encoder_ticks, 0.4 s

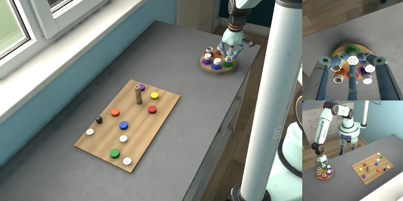R joints 11 48 81 3 42 -98, 564 -108 76, 2 0 -100, 7 100 1, 25, tips 0 -19 147, 18 11 147, -18 11 147. Torso joints 278. Base. Camera -308 482 854, 68 -16 -72, -29 -96 -6
2169,2594,2975,2080,2525,928,25,0,-19,147,18,11,147,-18,11,147,278,0,0,2048

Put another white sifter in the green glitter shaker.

2169,2595,2975,2080,2524,928,41,0,-27,147,24,15,147,-25,15,147,278,0,0,2048
